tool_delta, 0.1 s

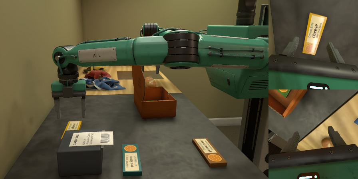R 84 242 1182, 0 100 -1, -89 1 47, 76. L -224 314 754, -1 100 0, 99 1 14, 75. Base. Camera 382, 0 28 96, 100 0 0

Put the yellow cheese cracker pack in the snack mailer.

R500500500500500500500 L499500512500501503500 B500500500
